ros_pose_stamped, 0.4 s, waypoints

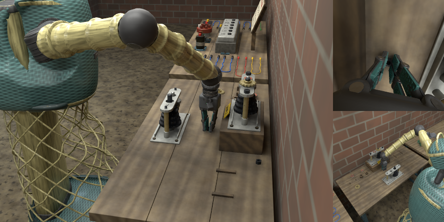R 711 -182 22, -1 0 -100, -95 31 1, 15. Base. Camera 663 -1577 784, -8 89 -44, 100 8 -3
pose: {position: {x: 0.7107, y: -0.1821, z: 0.0216}, orientation: {x: 0.587, y: -0.810, z: -0.005, w: 0.003}}
gripper: {position: 0.0148}
base: {forward: 0.0000, left: 0.0000, turn_left: 0.000}

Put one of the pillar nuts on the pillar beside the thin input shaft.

pose: {position: {x: 0.6786, y: -0.1579, z: 0.1204}, orientation: {x: 0.607, y: -0.794, z: -0.005, w: 0.002}}
gripper: {position: 0.0001}
base: {forward: 0.0001, left: 0.0000, turn_left: 0.000}
